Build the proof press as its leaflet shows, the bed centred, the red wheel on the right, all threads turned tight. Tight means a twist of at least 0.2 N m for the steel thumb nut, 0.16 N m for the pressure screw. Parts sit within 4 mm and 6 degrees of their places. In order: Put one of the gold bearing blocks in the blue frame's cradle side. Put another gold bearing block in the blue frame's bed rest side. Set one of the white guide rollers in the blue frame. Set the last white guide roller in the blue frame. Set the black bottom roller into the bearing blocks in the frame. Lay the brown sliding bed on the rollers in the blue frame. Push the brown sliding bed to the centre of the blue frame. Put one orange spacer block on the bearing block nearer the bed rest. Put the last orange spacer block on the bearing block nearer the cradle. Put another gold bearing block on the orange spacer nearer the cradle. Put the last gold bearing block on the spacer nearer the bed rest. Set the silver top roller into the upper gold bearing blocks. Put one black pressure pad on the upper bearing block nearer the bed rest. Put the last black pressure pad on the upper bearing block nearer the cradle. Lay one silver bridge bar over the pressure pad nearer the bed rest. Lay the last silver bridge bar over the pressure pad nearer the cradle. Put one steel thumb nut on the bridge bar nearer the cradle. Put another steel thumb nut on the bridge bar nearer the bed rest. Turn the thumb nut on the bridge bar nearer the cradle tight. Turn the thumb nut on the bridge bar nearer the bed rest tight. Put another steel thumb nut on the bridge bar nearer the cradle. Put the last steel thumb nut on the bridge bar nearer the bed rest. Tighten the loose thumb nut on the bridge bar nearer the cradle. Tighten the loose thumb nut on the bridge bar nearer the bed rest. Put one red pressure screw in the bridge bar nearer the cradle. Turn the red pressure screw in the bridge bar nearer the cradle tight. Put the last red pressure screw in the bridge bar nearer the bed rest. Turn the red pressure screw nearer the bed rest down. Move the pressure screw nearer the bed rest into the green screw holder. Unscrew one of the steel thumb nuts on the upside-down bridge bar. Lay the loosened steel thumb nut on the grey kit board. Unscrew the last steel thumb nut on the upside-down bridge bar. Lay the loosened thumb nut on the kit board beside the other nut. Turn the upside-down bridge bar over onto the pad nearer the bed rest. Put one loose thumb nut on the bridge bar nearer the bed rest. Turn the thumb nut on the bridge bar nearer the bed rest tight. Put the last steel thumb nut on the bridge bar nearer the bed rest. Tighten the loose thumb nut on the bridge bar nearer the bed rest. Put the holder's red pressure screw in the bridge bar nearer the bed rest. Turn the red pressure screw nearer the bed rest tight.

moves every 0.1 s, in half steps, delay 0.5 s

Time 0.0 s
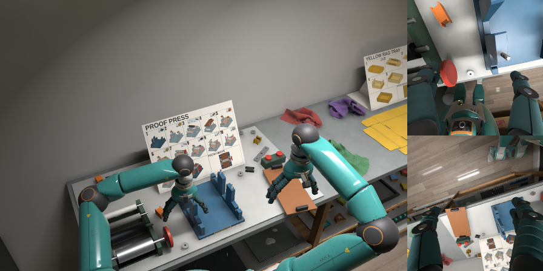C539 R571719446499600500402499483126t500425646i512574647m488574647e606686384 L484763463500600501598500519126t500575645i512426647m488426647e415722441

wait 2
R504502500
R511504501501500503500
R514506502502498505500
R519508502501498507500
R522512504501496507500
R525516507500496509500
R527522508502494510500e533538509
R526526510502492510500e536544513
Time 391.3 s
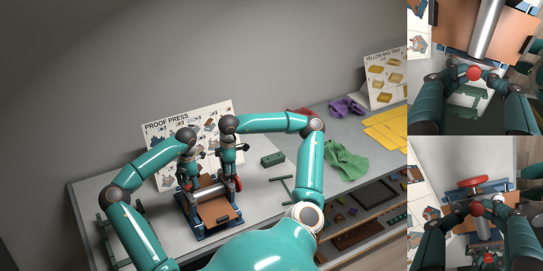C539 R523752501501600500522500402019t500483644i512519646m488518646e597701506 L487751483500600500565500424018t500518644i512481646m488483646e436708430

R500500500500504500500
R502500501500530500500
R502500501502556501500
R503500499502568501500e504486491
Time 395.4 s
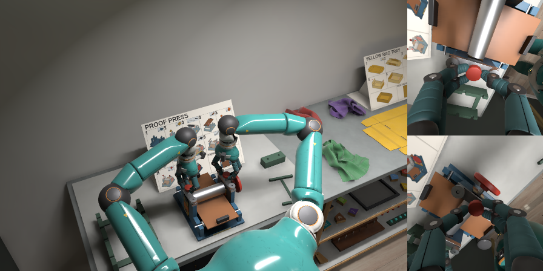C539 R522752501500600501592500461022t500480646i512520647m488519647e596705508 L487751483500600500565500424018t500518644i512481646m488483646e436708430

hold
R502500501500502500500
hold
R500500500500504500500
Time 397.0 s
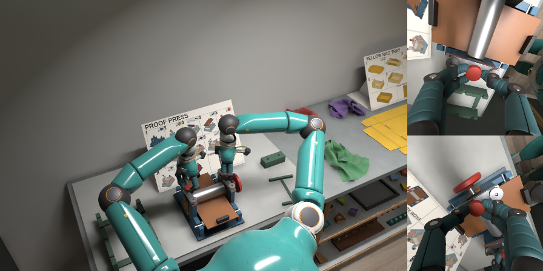C539 R523752501501600500495500400019t500483644i512519646m488518646e597701506 L487750483500600500565500424018t500518644i512481646m488483646e436708430

R503500499500568500500e502488492
R502500501500564500500
R502500501500540500500
hold
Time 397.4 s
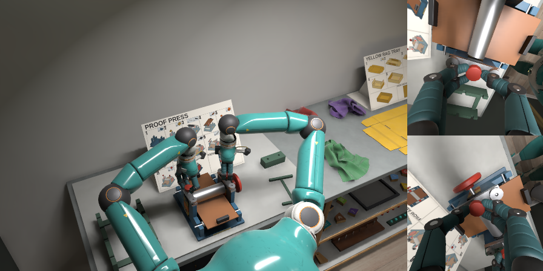C539 R523752501500600500492500400019t500483644i512519646m488518646e597701506 L487751483500600500565500424018t500518644i512481646m488483646e436708430

hold
R500500500500502500500t500520491i500482493m500482493
Rt500507498i500494498m500494498
Rt500499500i500501500m500501500
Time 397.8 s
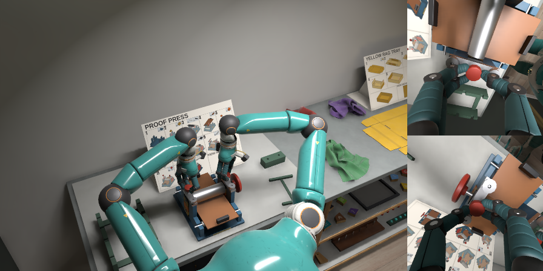C539 R523752501500600500447500415019t500483644i512519646m488518646e598699505 L487750483500600500565500424018t500518644i512481646m488483646e436708430

R500500500500492500500t500498500i500502500m500502500
R500498500500452500500t500497500i500503500m500503500
R500498500500408500500t500497500i500504500m500504500
R499498502500388500500t500492500i500508500m500508500e498512508
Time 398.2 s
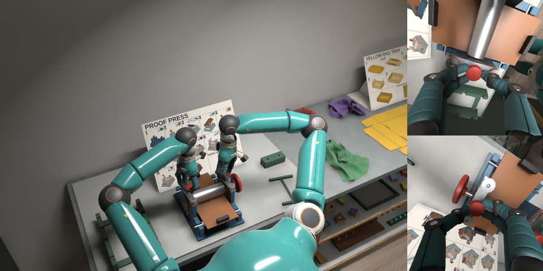C539 R523752501500600500444500417019t500483644i512519646m488518646e598699505 L487750483500600500565500424018t500518644i512481646m488483646e436708430

R500500500501384498500i500505500m500506500
R498502499501384498500
R498502499498384499500t500504501i500495500m500495500e497512507 Li500524489
R500500500498386499500t500511501i500488500m500488500
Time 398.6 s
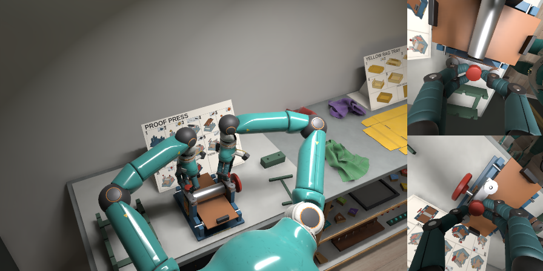C539 R523752501500600500467500406025t500479645i512522646m488521647e597699505 L487750483500600500565500424018t500518644i512481646m488483646e436708430

R501500498501394498500t500511500m500488500
R501500498502432501500t500503499i500498499m500497499
R500500500500482500500t500512495i500492497m500491497
R502502501500534500500t500522490i500484494m500483493e503490495
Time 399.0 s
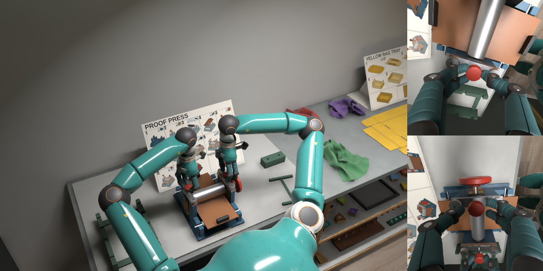C539 R522752501500600500552500415038t500472645i512528646m488527647e597703507 L487750483500600500565500424018t500518644i512481646m488483646e436708430

R502500501500572500500t500528486i500479492m500478491
R502498501499588502500
R502500501499584502500t500527486i500479491m500477490
R502500501500552500500
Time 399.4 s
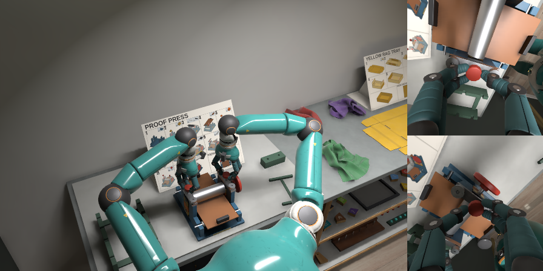C539 R522752501500600500592500460022t500480645i512519646m488519646e596705508 L487751483500600500565500424018t500518644i512481646m488483646e436708430

Rt500526487i500478491
R500500500500502500500t500524488i500480492m500479491
Rt500518492i500485495m500483494
R502500501500504500500
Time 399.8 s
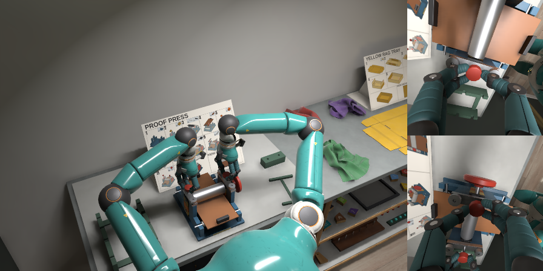C539 R522752501500600500560500420019t500483644i512518646m488519646e596703507 L487751483500600500565500424018t500518644i512481646m488483646e436708430

R502500501502530501500
R502500501502556501500e503488493
R502500501500568500500
R502500501499564502500
